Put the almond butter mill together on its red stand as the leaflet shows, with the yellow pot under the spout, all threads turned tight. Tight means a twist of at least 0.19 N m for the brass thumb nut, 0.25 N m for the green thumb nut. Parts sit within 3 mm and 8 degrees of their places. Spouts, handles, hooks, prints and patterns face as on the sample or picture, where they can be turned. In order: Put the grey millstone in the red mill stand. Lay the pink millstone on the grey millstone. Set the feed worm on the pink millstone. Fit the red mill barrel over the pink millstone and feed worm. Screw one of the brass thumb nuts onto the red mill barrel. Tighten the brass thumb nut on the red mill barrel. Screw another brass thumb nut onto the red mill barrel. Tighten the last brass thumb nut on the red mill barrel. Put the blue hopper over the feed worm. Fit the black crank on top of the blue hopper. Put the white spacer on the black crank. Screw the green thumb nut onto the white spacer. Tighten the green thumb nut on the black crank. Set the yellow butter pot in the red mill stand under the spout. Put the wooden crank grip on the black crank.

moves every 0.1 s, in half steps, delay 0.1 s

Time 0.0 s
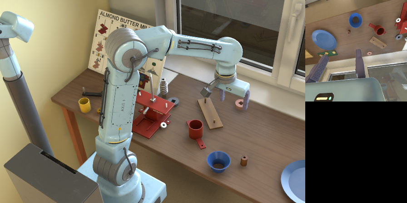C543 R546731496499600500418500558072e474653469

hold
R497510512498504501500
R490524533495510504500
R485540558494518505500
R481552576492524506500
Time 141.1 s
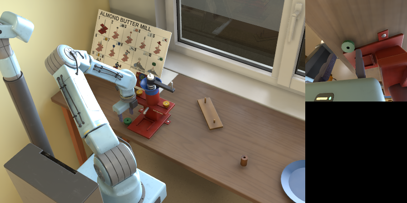C543 R456812566500600500570500571051e408705528

hold
hold
R499518498
R498534497
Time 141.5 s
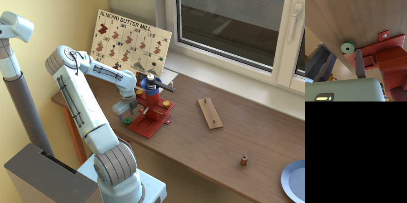C543 R456813566501600500571500571051e408706529

R498536497
R495524497
R496514495
R499504498
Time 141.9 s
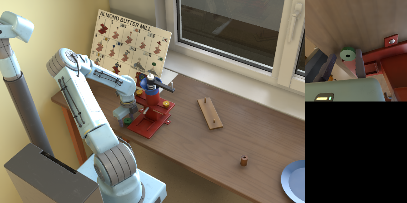C543 R455820565501600500571500571051e408710531

hold
R500498500500500500460
R500500500500500500460
R500500500500500500460
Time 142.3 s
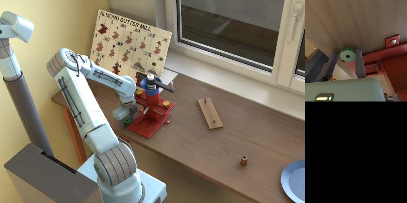C543 R455820565501600500571500571043e408711531

R500500500500500500463
hold
hold
hold
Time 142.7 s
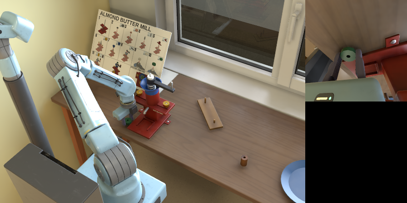C543 R455820565500600500571500571034e408711531

hold
R500478500
R500454503500494500500
R498440504500474500500e505454478
R498436507498450501500e513446474
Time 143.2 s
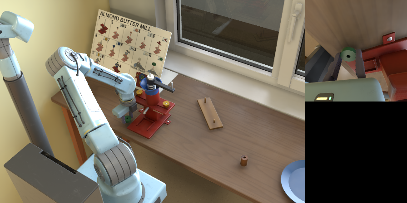C543 R455815565500600500569500572034e408707529

R497434505500436500500
R497438505500430500500
R497440505500428500500
R497440505500428500500
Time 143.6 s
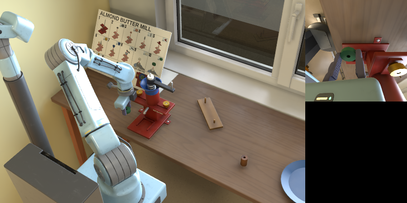C543 R454801566500600500531500595034e413694523

R494440502500428500500
R494440499499428498500
R496438498499426498500
R496438498500428500500
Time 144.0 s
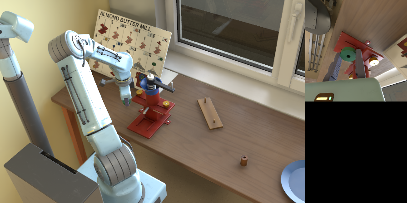C543 R453788567500600500476500597034e420682516

R498440497500428500500e530458464
R498440494500428500500e529460462
R497440492500428500500
R499440493500428500500
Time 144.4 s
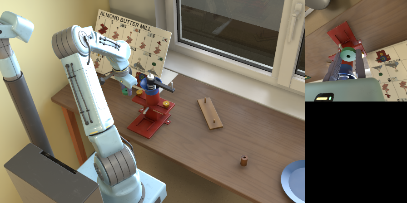C543 R453774566500600500428500570034e427672507

R502440493500428500500
R505442493500428500500
R512448493500428500500
R521456494500426500500
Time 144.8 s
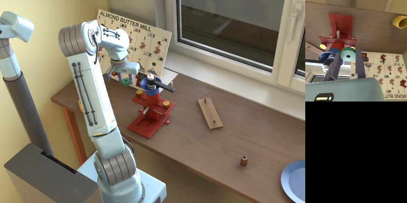C543 R453761564500600500402500522034e436664499

R532468498500428500500
R541478501500428500500e532494495
R552490502500428500500e531498504
R561496506500428500500
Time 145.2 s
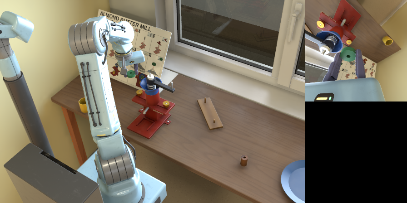C543 R460754564500600500406500467034e444661495

R567500508500426500500
R567502508500428500500
R559502507502436499500
R546500507502450499500
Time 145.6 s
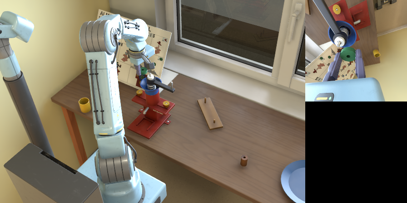C543 R474753565500600499437499422034e453661498

R527500505500470500500
hold
hold
hold
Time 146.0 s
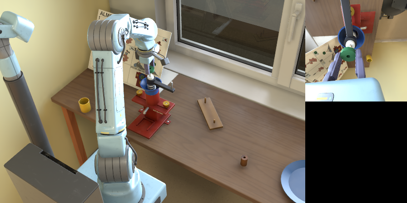C543 R480753566500600499458499409034e457662499

R500508500
R500516500
R500518500
R500516500
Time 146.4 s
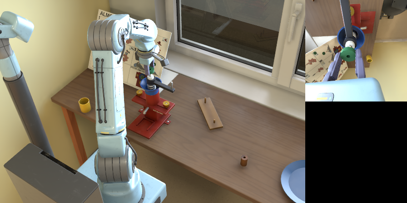C543 R480755566500600499458499409034e457662500

R500516500
R500514500
R500508500
hold
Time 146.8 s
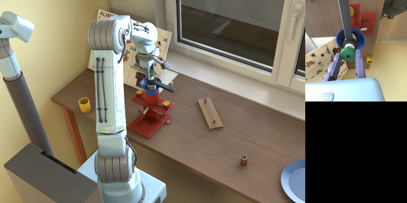C543 R480759566500600499458499409034e457663501

R500502500
hold
R498502501500508500500
R494500505500546500500
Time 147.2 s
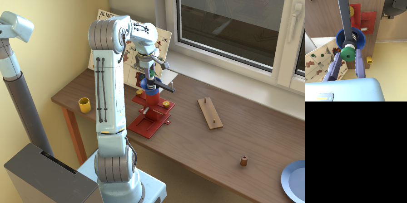C543 R480759566500600499457499410034e457663502

R489500509500588500500e466508512
R490500513500606500500e460510517
R491500515500610500500e461512518
R495500517500612500500
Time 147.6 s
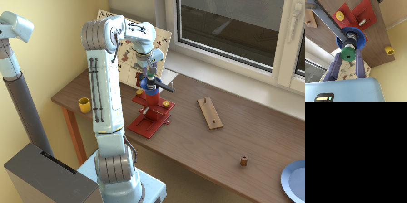C543 R478759568500600499411499454034e451665504

R498500517500616500500
R504500518500618500500
R505500516500618500500e458526528
R510500515500618500500e457528529
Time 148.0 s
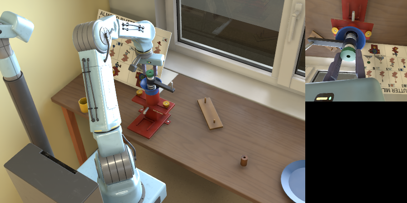C543 R478759572500600500408500539034e444668508

R513500513500618500500e461530528
R515500509500616500500e464532528
R517500505500616500500e462534530
R517500502500616500500e462536530
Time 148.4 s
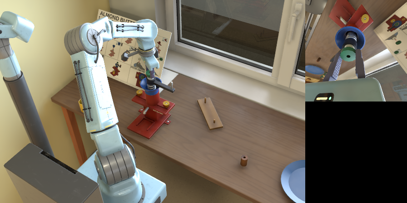C543 R481759574500600500472500596034e435675514

R518500496500616500500e464540528
R516500495500618500500e463542527
R515500490500616500500e464544528
R513500487500614500500e463548527
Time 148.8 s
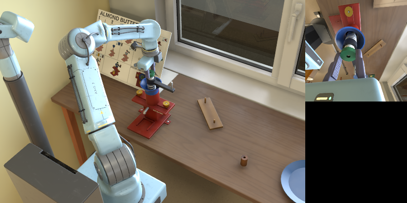C543 R484759574500600500557500582034e426683521

R509500485500616500500e463552527
R505500483500616500500e464554526
R502500483500616500500e464558526
R498500481500618500500
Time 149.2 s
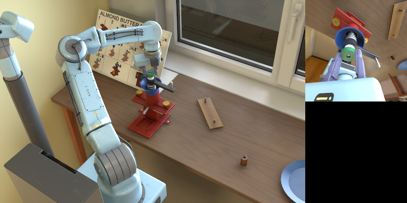C543 R486759570500600500600500508034e418694526

R495500484500616500500
R490500485500616500500
R487500487500616500500
R485500491500616500500
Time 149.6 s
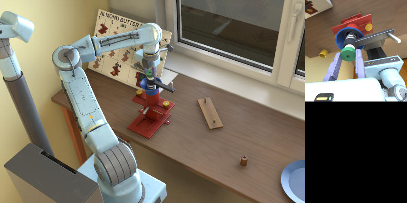C543 R485759567500600500569500428034e411708531

R484500492500614500500
R489500496500576500500
R496500498500530500500
hold
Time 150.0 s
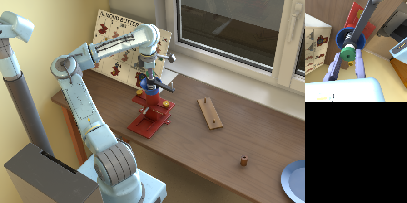C543 R482759566500600500509500400034e407721535

R500500500
R500500500500498500518
R500500497
R500500497500492500500
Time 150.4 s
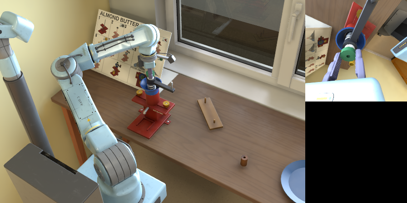C543 R482759566500600500508500400039e407721535

R507500499500458500500
R514500502500414500500
R519500505500390500500
R517500512500386500500e525436483
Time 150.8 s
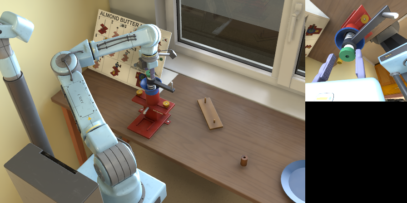C543 R484759566500600500550500413053e408715534

R512500516500386500500e529438482
R509498518500384500500e532438480
R506498518500384500500
R500500520500386500500
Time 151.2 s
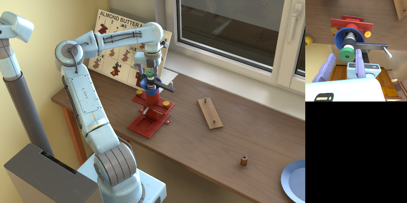C543 R487759569500600499598500482053e415701529

R496500518500386500500
R492498519501388502500
R488498517500386500500e535452477
R487500513500386500500e533460477
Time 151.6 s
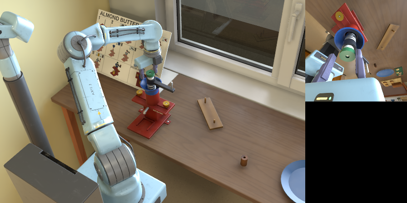C543 R486759573500600500577500564053e423689524

R482500509500384500500e534460476
R482498506500386500500
R478498502500388500500
R480500498500386500500
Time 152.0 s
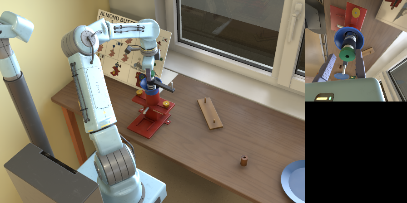C543 R482759575500600500500500600053e430680518

R482500494500386500500
R484500490500386500500e532472472
R486500486500386500500e530474474
R488500481500386500500e535474473
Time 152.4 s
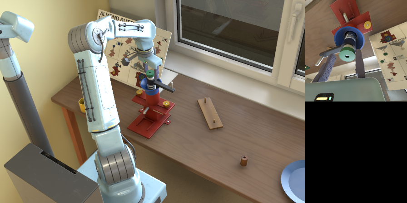C543 R478759573500600500424500565053e439672512

R494498482500386500500e537474473
R497500480500384500500e537478473
R502500480500384500500e537480476
R505500481500386500500
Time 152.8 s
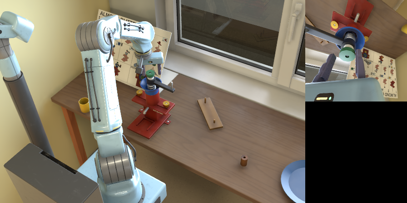C543 R477759569500600499401500484053e446667506

R510500484500388500500
R513500487500392500460
R512500493500416500460
R509500498502452499460
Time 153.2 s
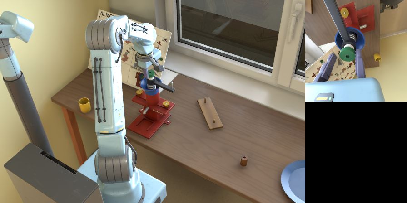C543 R479759566500600499445499417047e455664502

R501500504502512499460
R491500507500572500490e472506509
R489500511500604500490e461510515
R491500515500612500490e462512517
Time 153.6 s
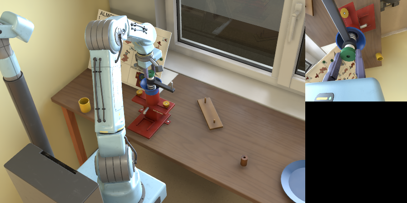C543 R479759567500600499427500432035e454664503

R495500517500614500500e462514520
R498500517500616500500e462518523
R501500517500618500500e461520525
R505500516500616500500e461522525
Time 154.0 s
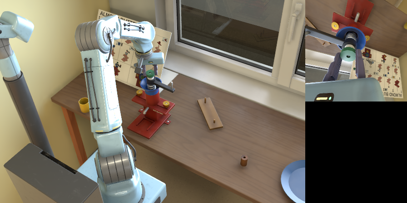C543 R478759571500600499401500512034e446667507

R508500514500616500500e463526527
R513500513500616500500e463528527
R515500509500616500500e463530527
R516500508500616500500e463532527
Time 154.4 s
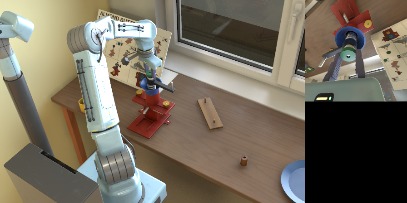C543 R480759574500600499446501584034e438673513

R517500502500616500500e463534527
R517500499500616500500e463538527
R516500495500618500500e461542528
R515500490500616500500e463544527
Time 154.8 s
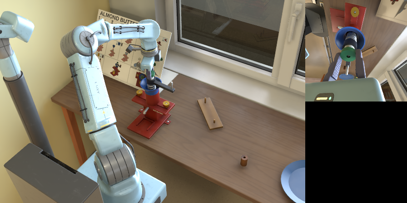C543 R483759574500600500531500595034e429680519

R513500487500616500500e463546527
R510500484500618500500
R508500484500616500500
R504500482500618500500
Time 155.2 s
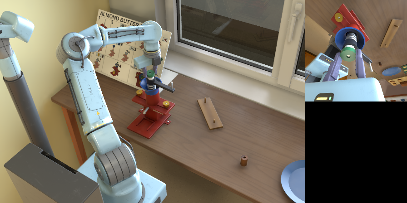C543 R486759572500600500593500535034e421690524

R499500483500616500500
R496500482500616500500e464568526
R492500483500618500500
R489500486500616500500
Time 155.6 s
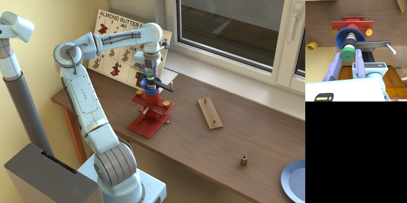C543 R485759568500600500587500450034e413703530

R487500490500616500500
R484500492500616500500
R486500496500590500500
R493500498500544500500
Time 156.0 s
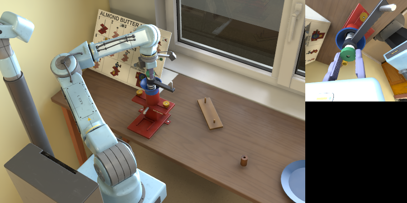C543 R482759566500600500519500402034e408718534

hold
hold
R500500497500496500518
R502500496500488500500
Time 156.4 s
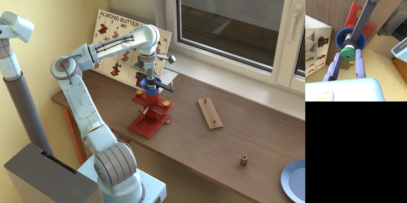C543 R482759566500600500508500400034e407722535

R509500498500448500500
R515500503500406500500
R519498508500388500500
R517498512500386500500
